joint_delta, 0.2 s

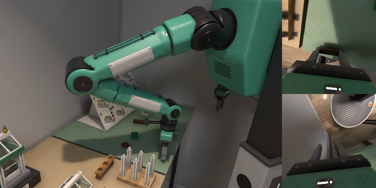R joints -5 22 -25 126 20 -111 5, 350 -196 83, -1 0 -100, -51 86 0, 50. L joints 25 67 -104 136 12 -68 -33, 138 273 26, 0 -1 -100, 83 -56 0, 63. Torso joints 792. Base. Camera -521 694 608, 85 -37 -38, -37 -93 7

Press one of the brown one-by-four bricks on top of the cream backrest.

R500500500499500500500500 L529522518557544462482490 B500500500
